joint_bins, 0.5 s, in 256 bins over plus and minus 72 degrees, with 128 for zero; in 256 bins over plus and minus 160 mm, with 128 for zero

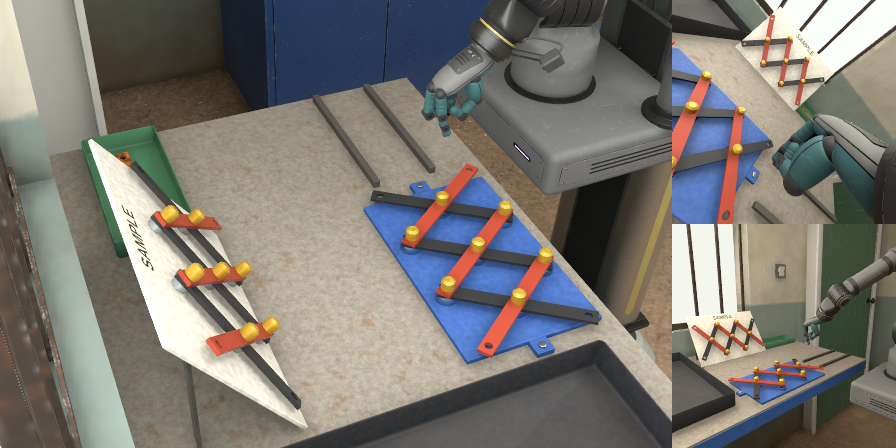R joints -73 -16 -28 136 -57 41 84, 361 180 118, 5 0 -100, 100 -2 5, 0, tips 18 37 67, 14 40 104, 5 37 62. Torso joints 477. Base. Camera 907 1035 830, -31 -68 -66, -92 40 2

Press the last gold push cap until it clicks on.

127 125 126 128 130 130 124 0 128 128 128 128 129 128 128 128 128 128 128 128 128
